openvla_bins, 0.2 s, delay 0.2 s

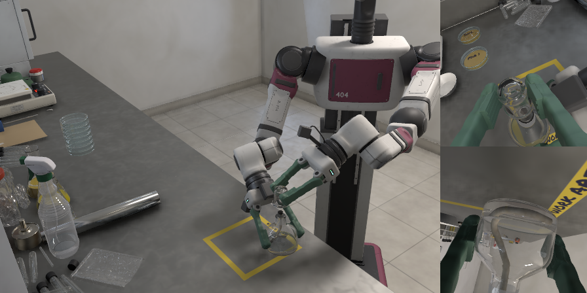R 142 206 1001, 35 84 -41, 92 -23 32, 71. L 135 99 948, -79 61 -3, -36 -42 83, 28. Camera 1597, -6 -88 -47

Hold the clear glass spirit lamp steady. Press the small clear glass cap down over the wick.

128 128 128 128 128 128 154 128 133 130 128 128 128 2
